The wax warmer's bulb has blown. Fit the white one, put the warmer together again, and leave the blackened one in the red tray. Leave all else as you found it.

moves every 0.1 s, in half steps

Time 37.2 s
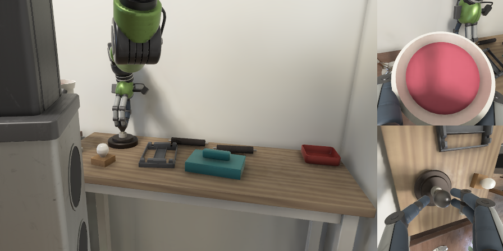C517 R446573498496594466488465407040t500471646i512528647m488528647e473503419 L405548472536569563587499451081t500550645i512454647m488450646e379515359

R509498495500598500500
R509498493500622500500
R509498491500634500500
R509498491500638498500
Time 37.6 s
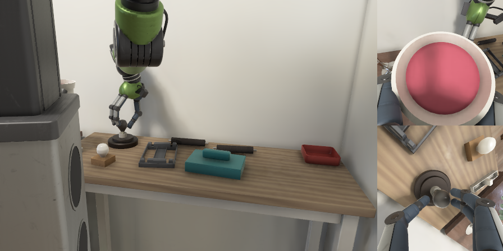C517 R447572497474594477430465438040t500471646i512528647m488528647e474504417 L405548472536569563587499451081t500550645i512454647m488450646e379515359

R507498491500638498500
R503498490500636498500
R501500488500636500500
R499500488500636500500
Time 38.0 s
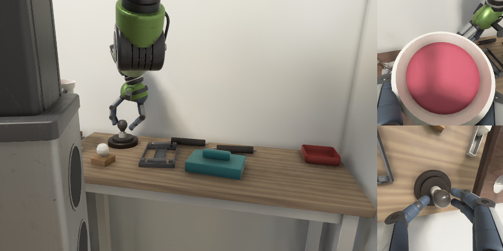C517 R447572496466594503407465509040t500471646i512528647m488528647e475505414 L405548472536569563587499451081t500550645i512454647m488450646e379515359

R499498490500638500500
R497498490500638500500
R495498489500638500500
R493498491500636500500
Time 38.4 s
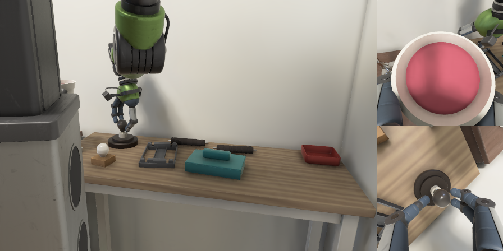C517 R446572495479594528443465574040t500471646i512528647m488528647e475507411 L405548472536569563587500451081t500550645i512454647m488450646e379515359

R491498493498636500500
R491498495498638500500
R492498497498638500500
R492498499500638500500
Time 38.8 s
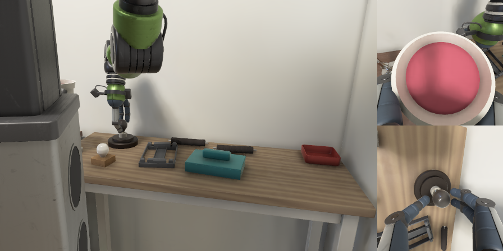C517 R445572495506594534515466593040t500471646i512528647m488528647e474506411 L405548472536569563587499451081t500550645i512454647m488450646e379515359

R492498501500638500500
R492498503500638500500
R494498503500638502500
R496498504500624502500
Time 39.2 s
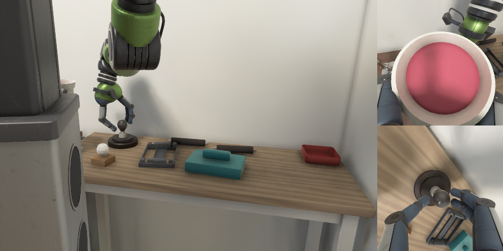C517 R444572496529594519578466552040t500471646i512528647m488528647e473505414 L405548472536569563587500451081t500550645i512454647m488450646e379515359

R498498504502604502500
R500498502500570500500
R502498498502538500500
hold
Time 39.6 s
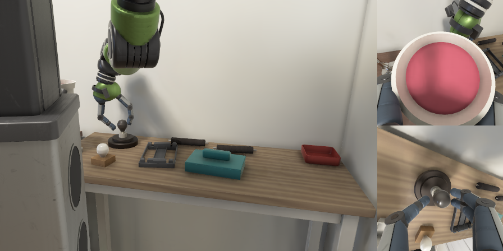C517 R444572496534594506592466517040t500471646i512528647m488528647e472504415 L405548472536569563587499451081t500550645i512454647m488450646e379515359

hold
R500498498500500500500
hold
hold
